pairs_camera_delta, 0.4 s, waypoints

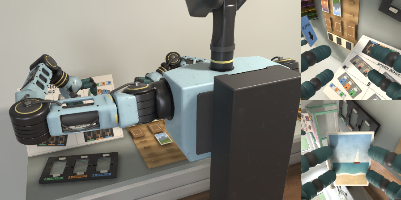R -46 -7 1231, -66 73 -18, 55 64 53, 39, tips 19 -28 113, 19 27 113, -19 27 113, -19 -28 113. L -229 4 1116, 57 51 64, -70 72 4, 45, tips 19 31 115, 19 -31 115, -19 -31 115, -19 31 115. Base. Camera 726, -5 -90 -42

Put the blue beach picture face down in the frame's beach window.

R: position x=-13 y=-85 z=-16 rotation rx=-17.6 ry=-15.6 rz=+25.6 grip=-15 thumb thumb_x=+0 thumb_y=+1 thumb_z=+0 index index_x=+0 index_y=-4 index_z=-1 middle middle_x=+0 middle_y=-4 middle_z=-2 ring ring_x=+0 ring_y=+4 ring_z=-2 | L: position x=+92 y=-113 z=+25 rotation rx=+8.1 ry=-0.2 rz=-26.7 grip=-1 thumb thumb_x=+0 thumb_y=+0 thumb_z=+0 index index_x=+0 index_y=+0 index_z=+0 middle middle_x=+0 middle_y=+0 middle_z=+0 ring ring_x=+0 ring_y=+0 ring_z=+1 | base forward=+0 left=+0 turn_left=+0.0
